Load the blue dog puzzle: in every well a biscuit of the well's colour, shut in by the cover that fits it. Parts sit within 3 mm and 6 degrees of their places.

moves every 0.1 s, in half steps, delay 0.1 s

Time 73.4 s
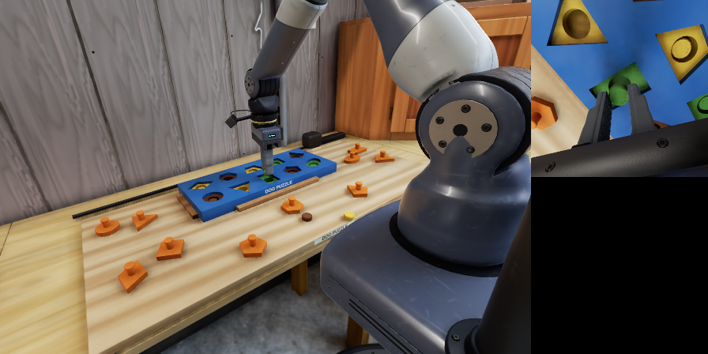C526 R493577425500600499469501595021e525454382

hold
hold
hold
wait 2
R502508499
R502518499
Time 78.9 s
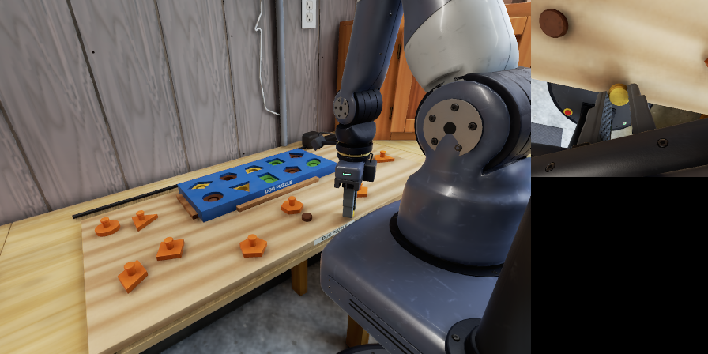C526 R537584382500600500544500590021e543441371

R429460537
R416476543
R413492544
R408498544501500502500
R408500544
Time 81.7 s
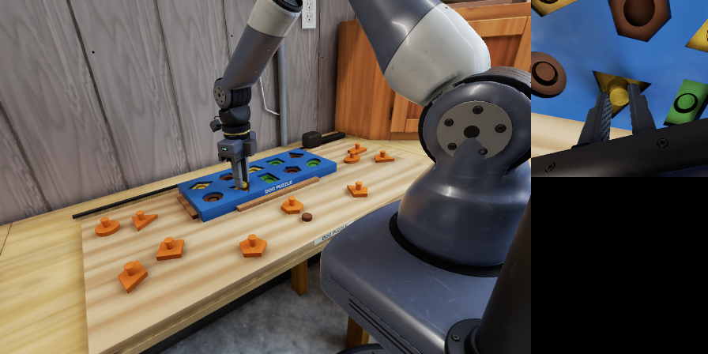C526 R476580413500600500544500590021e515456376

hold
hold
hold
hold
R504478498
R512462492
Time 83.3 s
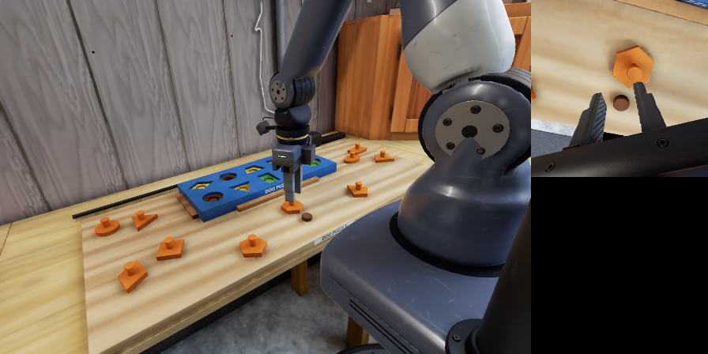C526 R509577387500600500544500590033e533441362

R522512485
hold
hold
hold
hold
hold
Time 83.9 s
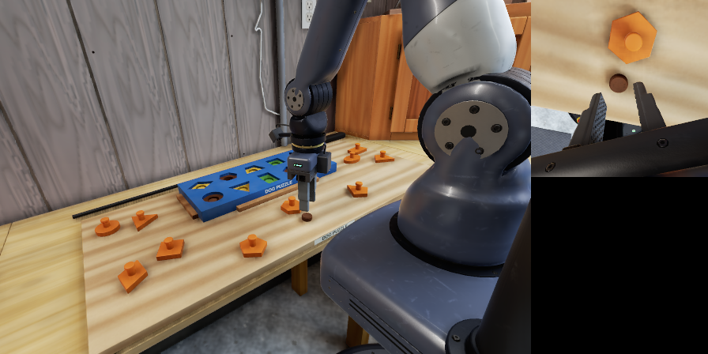C526 R514580383500600500544500590033e534441363

R500500500
R498500501
hold
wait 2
R502520499
R502540499
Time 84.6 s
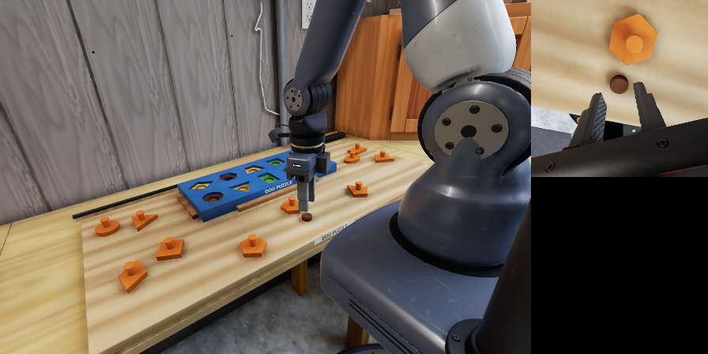C526 R514580383500600500544500590033e533441363

R502536499
R500522500
hold
hold
R502500499500500500486
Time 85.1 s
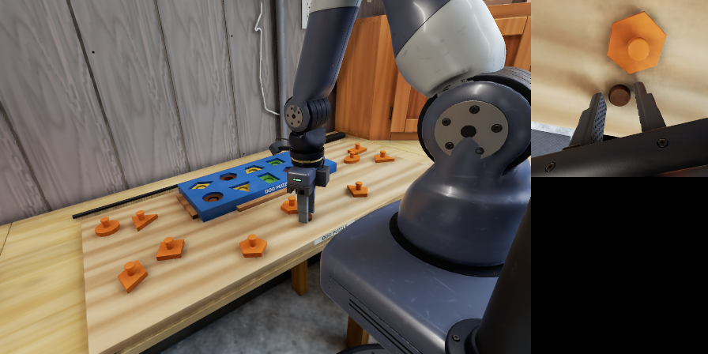C526 R514587383500600500544500590033e527446369

R502500499
hold
hold
R502496499
R500476500
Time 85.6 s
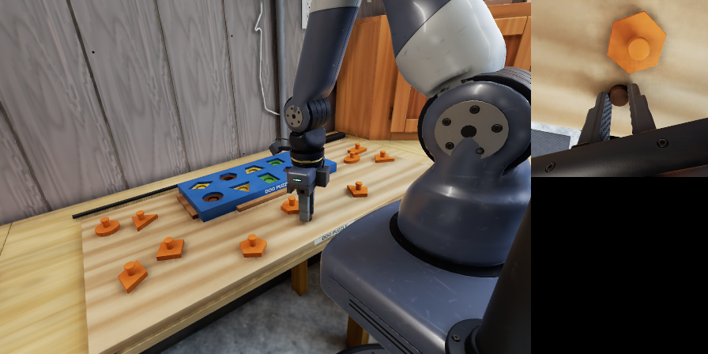C526 R514587383500600500544500590021e527446369

R495456504
R476446523
R455448544
R439468558
R430488567
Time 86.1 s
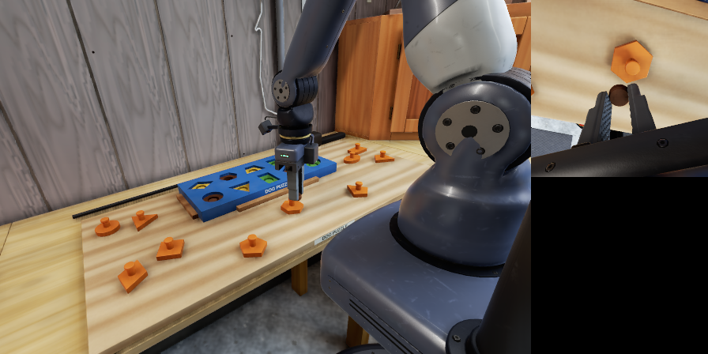C526 R507575389500600500544500590021e533441362

R427498569
R427500569
R427500569
R427500569
R428500568
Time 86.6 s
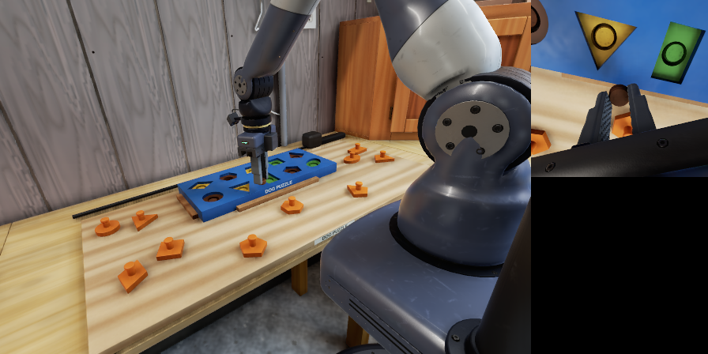C526 R487575409500600500544500590021e524448371

R428500568501502502500
R427502569
R429504565
R446508550
R464510535
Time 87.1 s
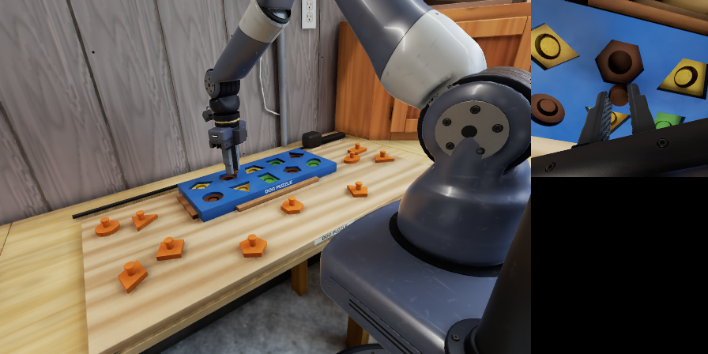C526 R467576427500600500545500589021e513461381

R482506518
hold
R502498499
hold
hold
hold
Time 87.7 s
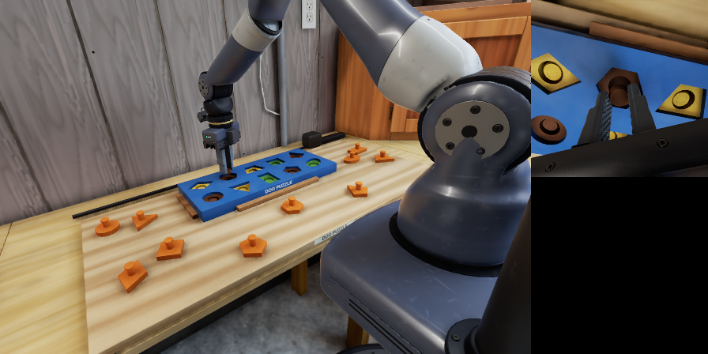C526 R463577431500600500545500589021e510465384

R504498498
hold
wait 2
R504508498
R504518498
R503520501
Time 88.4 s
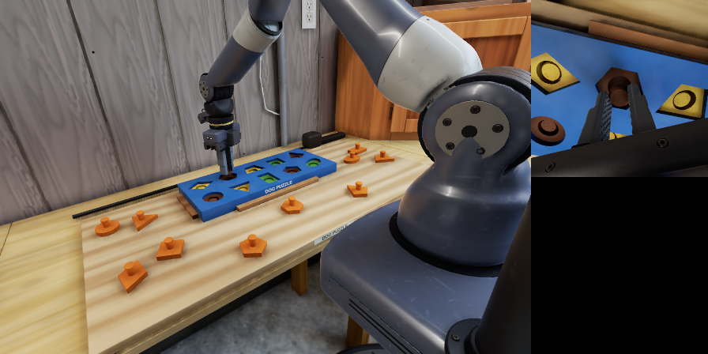C526 R464579431500600500545500589021e510466384

R501518502
R502514499
R502508499500500500506
R502502499
hold
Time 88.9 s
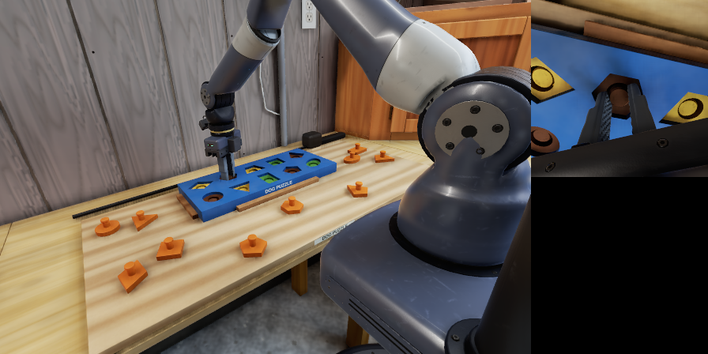C526 R464583431500600500545500589026e509468386

hold
hold
hold
R501476497
R493456490500502500500
R467462465500510500500
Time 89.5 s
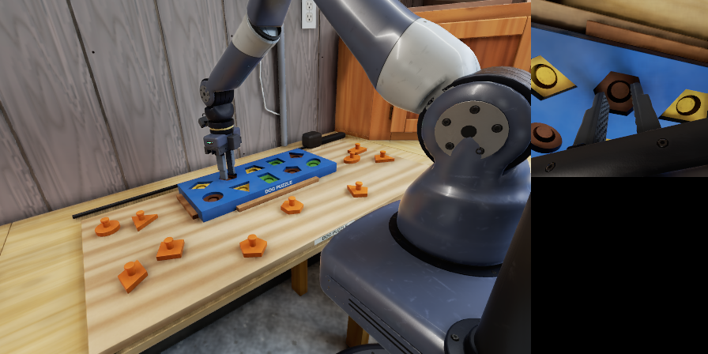C526 R463580430500600500545500589027e509467385

R442478439500518500500
R427488426500524500500
R426494425500524500500
R430500427498524501500
R427498426498524501500
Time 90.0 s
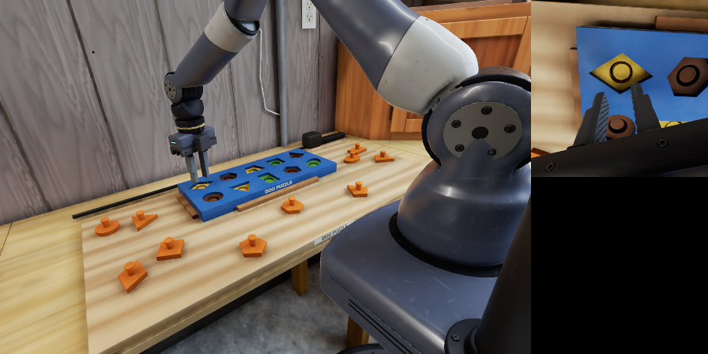C526 R446576414500600500561500579027e503466376

R427498426500524500500
R429500426500524500500
R429502426500524500500
R431504431499522503500
R444508445499520503500
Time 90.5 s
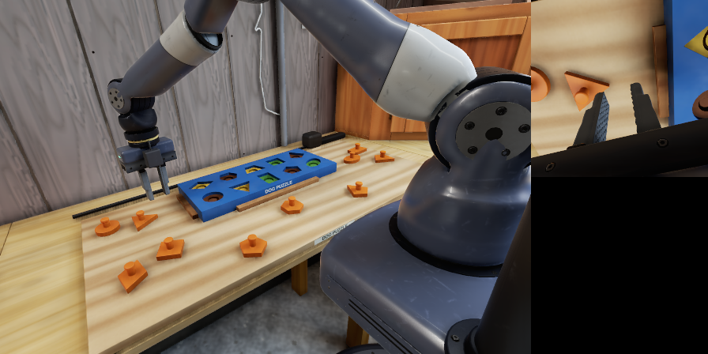C526 R425576394501600500577499563027e492472365

R465510464500516500500
R484508481500508500500
R497500493
hold
hold
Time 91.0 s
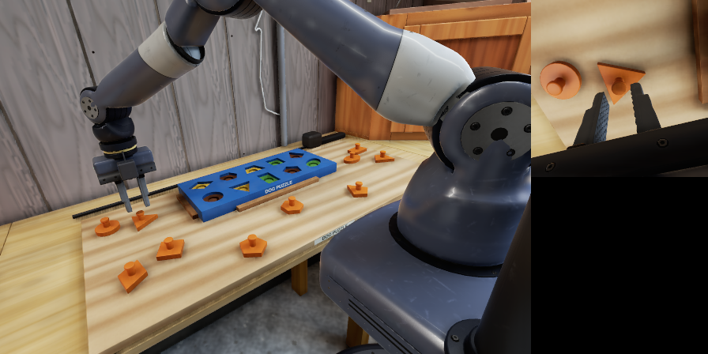C526 R418578387500600500583500556027e487477361

R501518502
R500536504
R502536504
R503524501
R502514499
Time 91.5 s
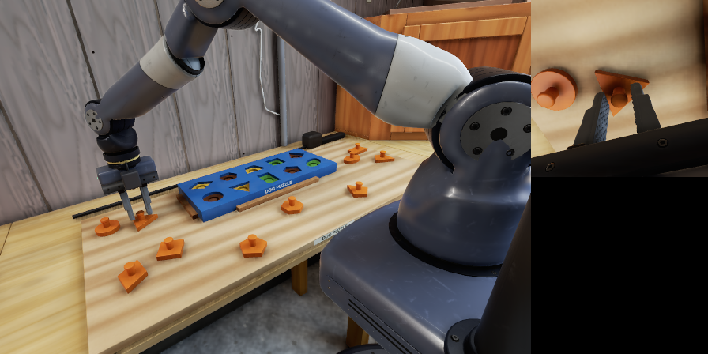C526 R418585387500600500583500556027e485480362

R502508499
hold
hold
R503500501500500500486
hold
hold
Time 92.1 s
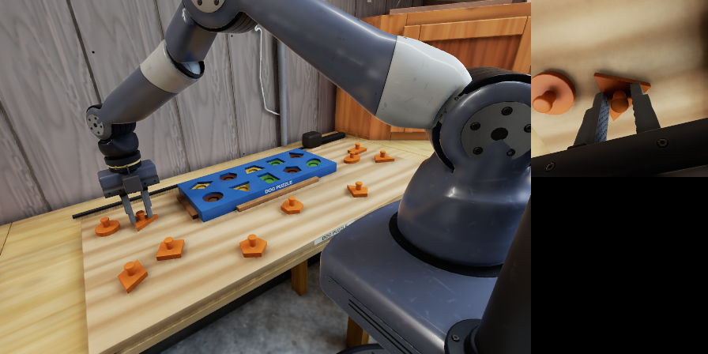C526 R418586387500600500583500556023e484482362

hold
R504496498
R504476500
R511454504
R539444517500490500500
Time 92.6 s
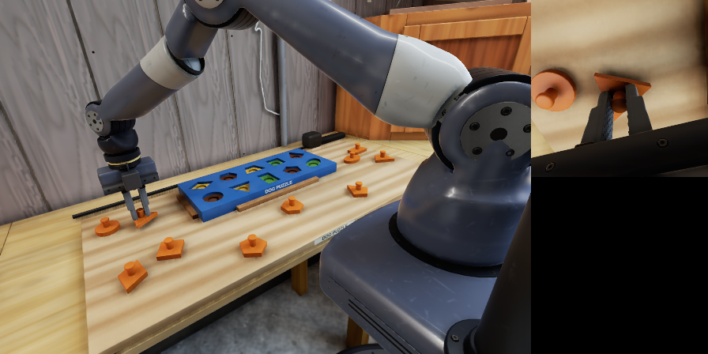C526 R418583388500600500583500556017e485480362

R570448531500480500500
R591462541500478500500
R597484544500478500500
R600494545500476500500
R600498545500476500500
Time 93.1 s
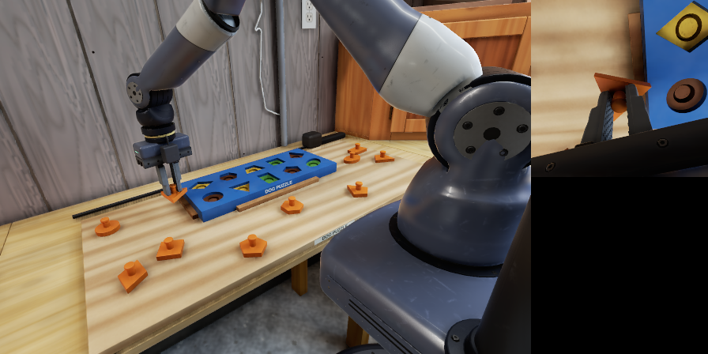C526 R439574397500600500571500570017e498465365

R601498544500476500500
R601500544500478500500
R602502546501478497500
R597504544501476497500
R575508535500480500500
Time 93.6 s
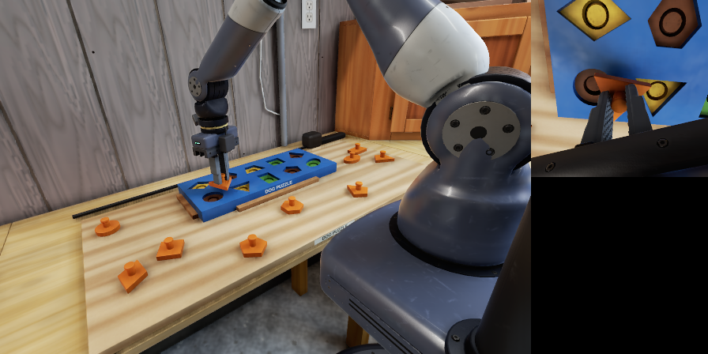C526 R466575409500600500554500584017e512456371

R553510523500486500500
R528508511502492499500
hold
hold
hold
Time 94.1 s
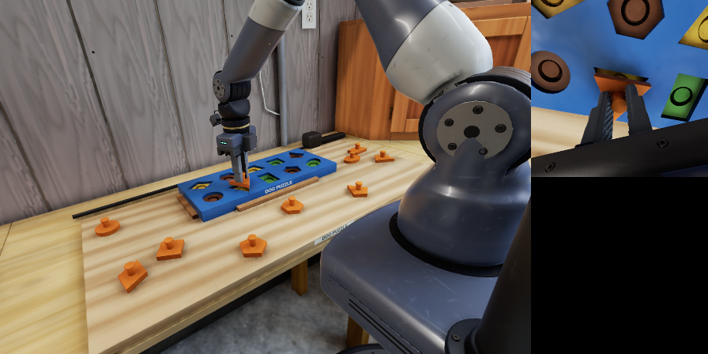C526 R476576413500600500546500589017e517454375

hold
R500502500
R497506499
R497508499
R500508500
R503508501
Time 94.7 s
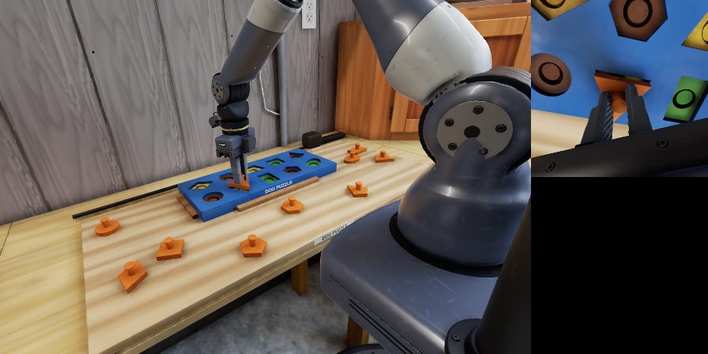C526 R475578413500600500546500589017e516455375

R502508499
R502508499
R502508499
hold
hold
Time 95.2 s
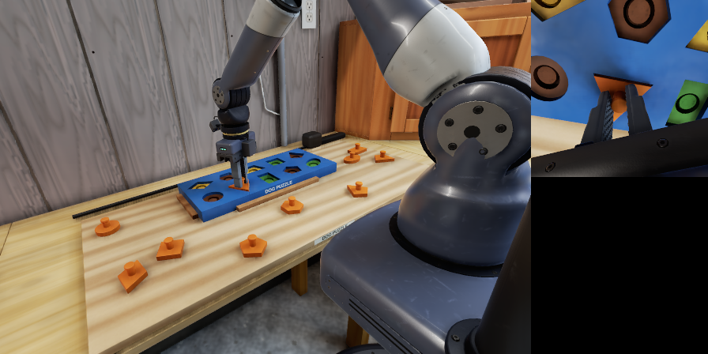C526 R475580413500600500546500589017e515456376

hold
R502498499500500500511
hold
hold
hold
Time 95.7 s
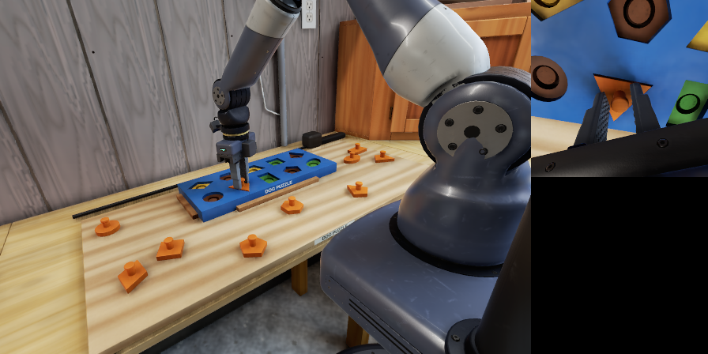C526 R475581413500600500546500589028e515457376

R502488499
R502466499
R506456480
R512460446
R517472421
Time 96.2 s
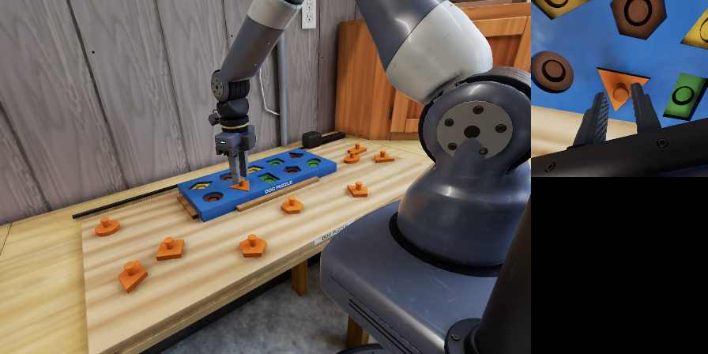C526 R475575412500600500546500589028e517453373

R520486408
R520496404
R518498405
R520500404
R520504404
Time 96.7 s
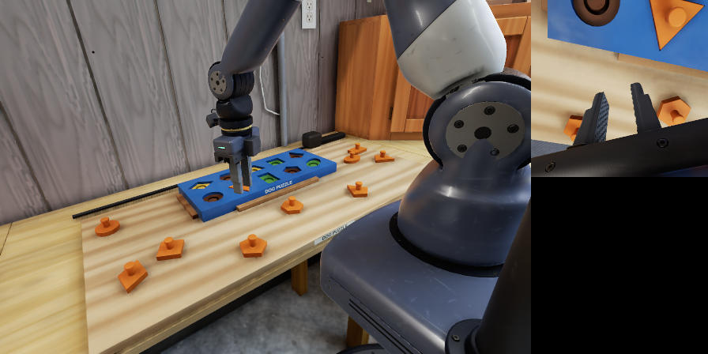C526 R479571387500600501546499589028e522444359

R519510406
R519516406
R516522423
R511528450
R508524474
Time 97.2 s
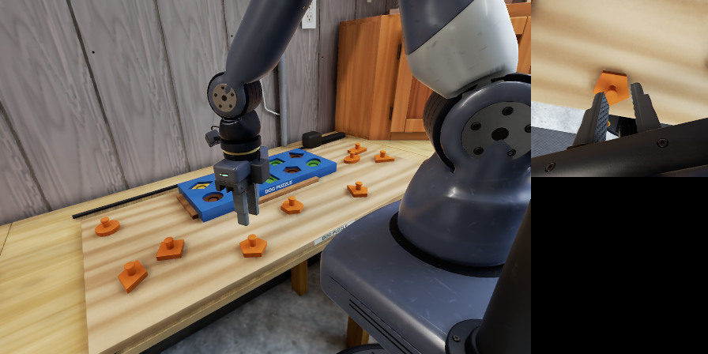C526 R484575362500600501546499589028e522442348

R505512491
hold
hold
hold
hold
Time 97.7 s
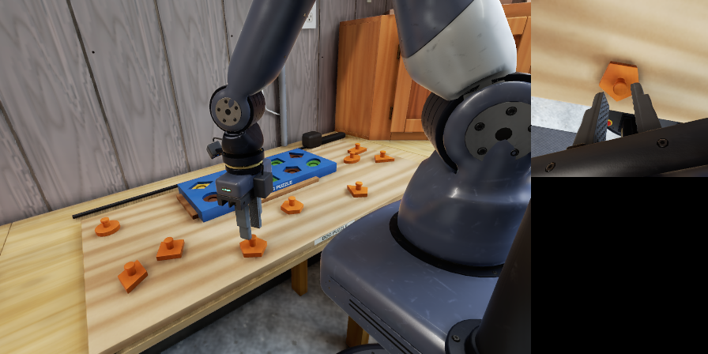C526 R485578359500600500546500589028e520443347

R499500503
hold
hold
hold
R503516501
R503534501
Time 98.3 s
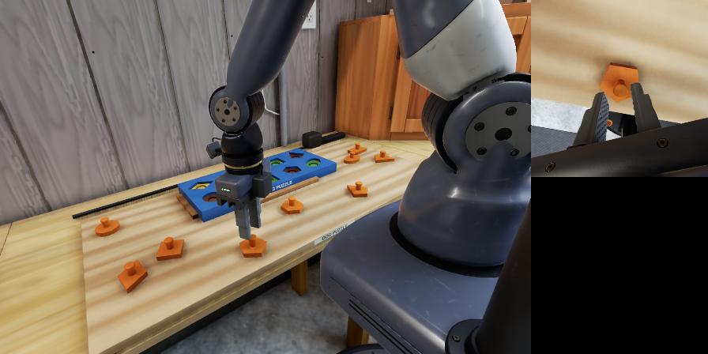C526 R484579359500600500546500589028e519443348

R503534501
R503524501
R503516501
R501508502
hold
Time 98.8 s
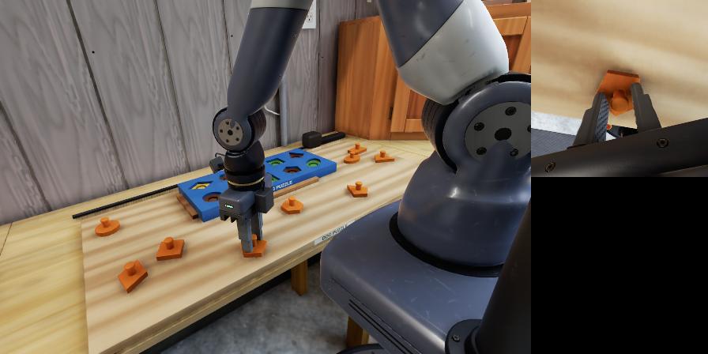C526 R485586359500600500546500589028e512448350

R502500499
R502500499500500500486
hold
hold
hold
R503496501
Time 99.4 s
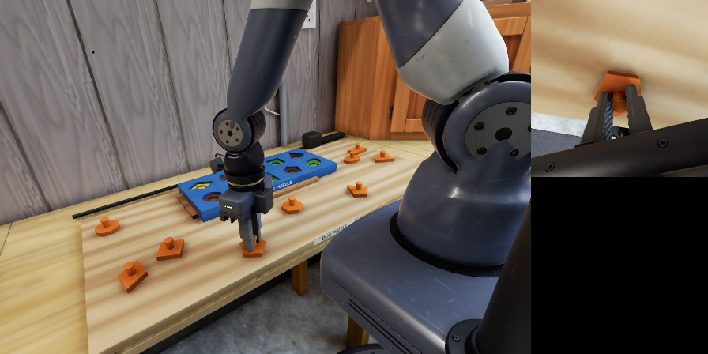C526 R485586359500600500546500589017e512448350

R504478503500500500496
R504456509500502500500
R511448537500510500500
R521450566500518500500
R527466584500522500500
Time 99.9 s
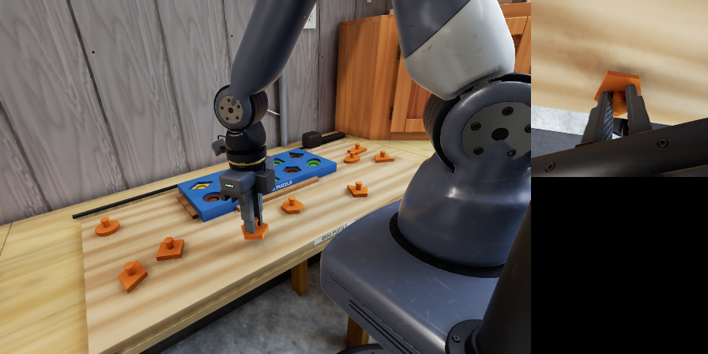C526 R486577365500600500550500586017e520443350

R532482593500524500500
R533494597500524500500
R532498598502522499500
R531500596502522499500
R532502598502522499500
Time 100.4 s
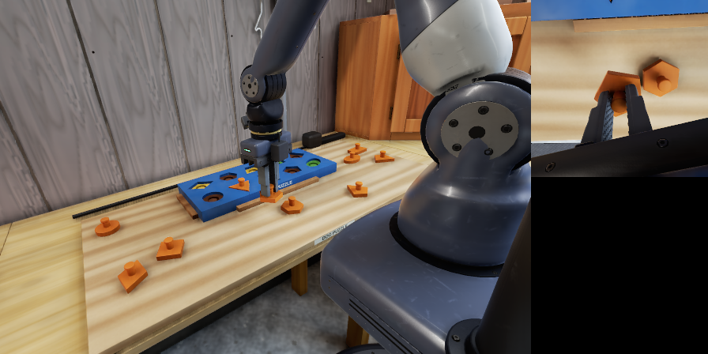C526 R495574390500600499568501573017e528442361

R532500598502522499500
R532500598502522499500
R532500598500522500500
R531502596500524500500
R532504598502524499500
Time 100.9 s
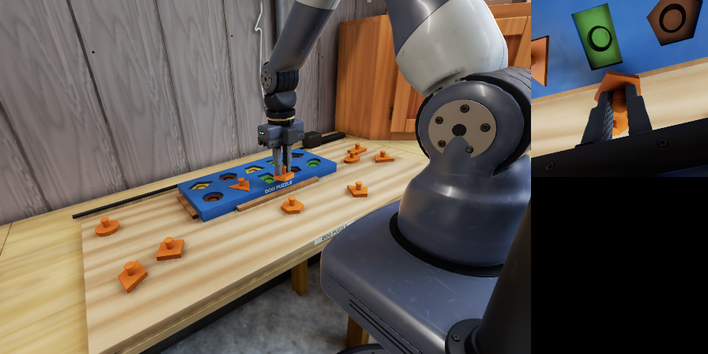C526 R504574417500600499582501557017e532446374

R530506590502522499500
R524508573502518499500
R517510549502514499500
R509508524
hold
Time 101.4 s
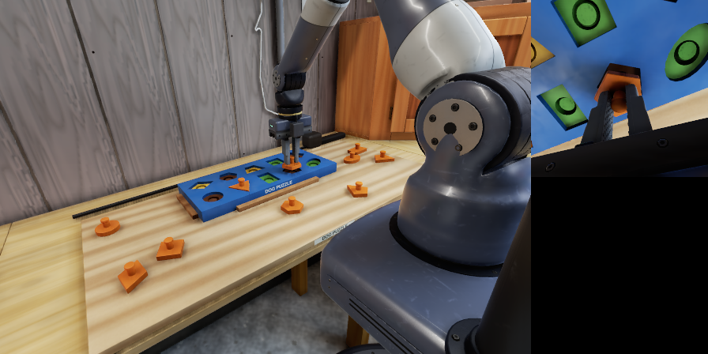C526 R510576437500600500591500542017e534453386

R500498500501500502500
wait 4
R501498497
hold
hold
R501500497
hold
hold
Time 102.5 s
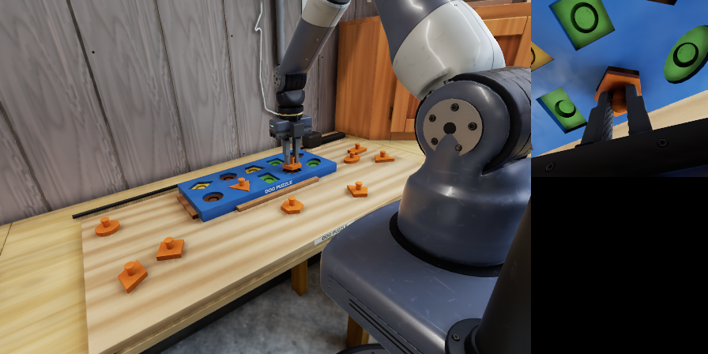C526 R510576437500600500591500542017e535453387

R502500499
R502504499
R502508499
R500510500
R500510500
R502508499
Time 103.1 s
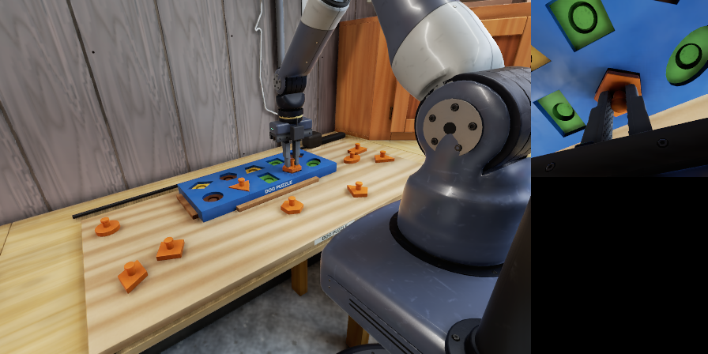C526 R510578437500600500591500542017e534454388

R502508499
R502510499
R502508499
hold
hold
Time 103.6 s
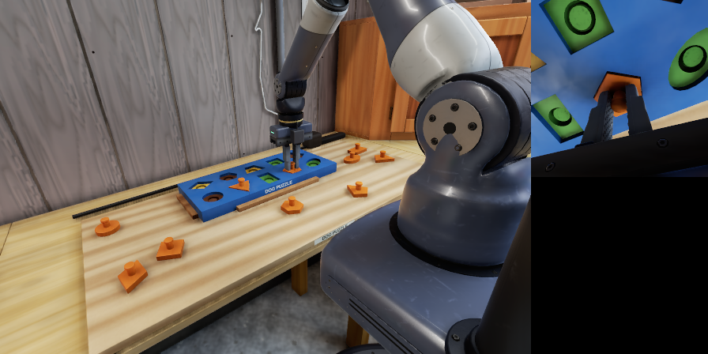C526 R510581437500600500591500542017e533456389

R502500499500500500511
hold
hold
hold
R502486499
R502464499
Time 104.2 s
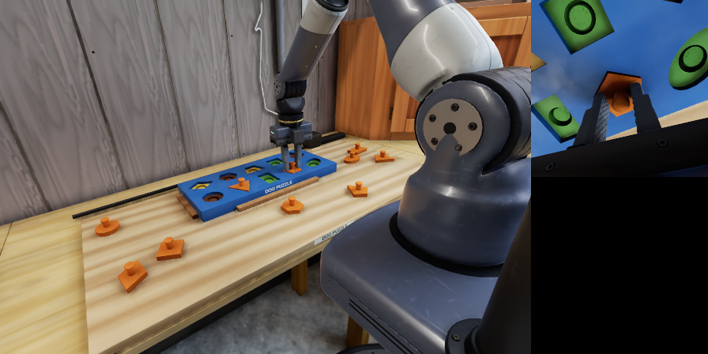C526 R510581437500600500591500542028e533456389

R520454486
R552462466
R578476449
R588488442500502500500
R589496441
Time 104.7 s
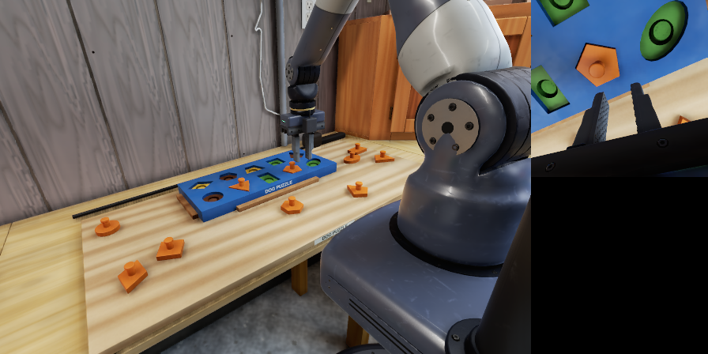C526 R520572430500600500591500542028e541447381

R588502444
R589508441
R586514443
R572522452
R550530469
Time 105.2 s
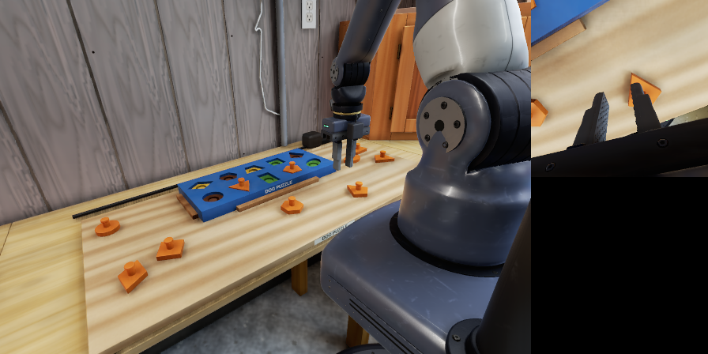C526 R544573414499600500591501541028e553441373

R525526483
R510512493
R502502499
hold
hold
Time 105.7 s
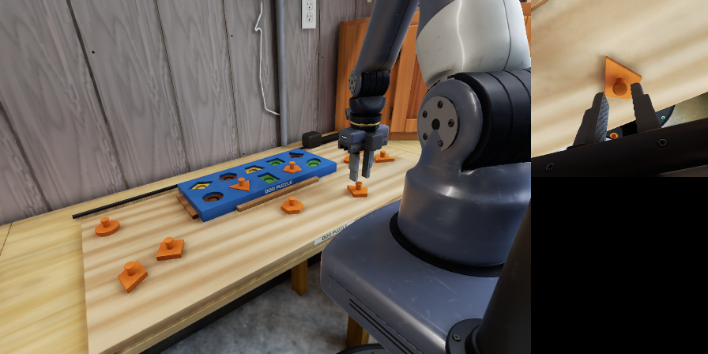C526 R551578409500600500591500541028e555442375

hold
R501518502
R501536502
R501536502
R500526500
R502516499
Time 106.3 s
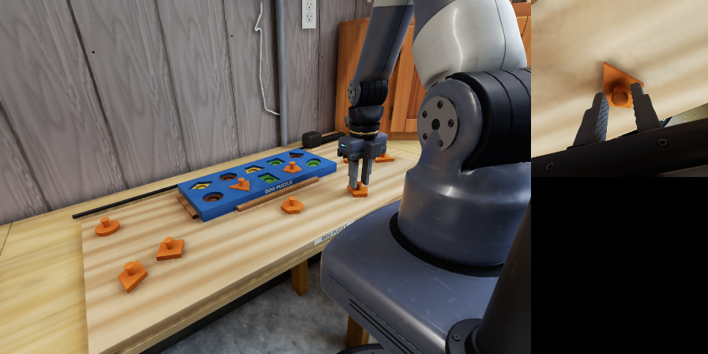C526 R551584410500600500591500541028e554446382

R502508499
hold
hold
R499502498500502500486
hold
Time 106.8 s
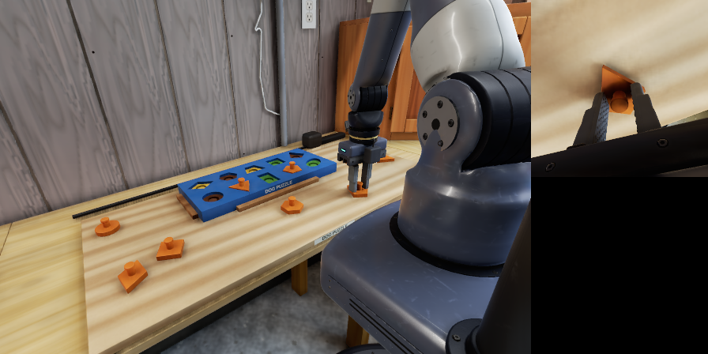C526 R551586410500600500591500541028e554447384

hold
hold
R500498500
R500480500500500500496
R498458505
R485444525
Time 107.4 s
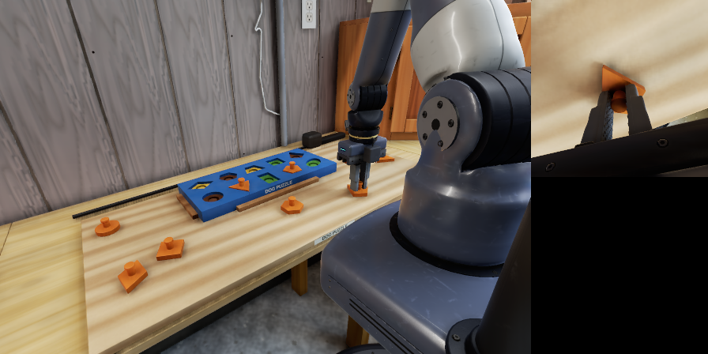C526 R551585410500600500592500540017e554446382

R470446548
R456464566
R449484578
R448498581
R448500581
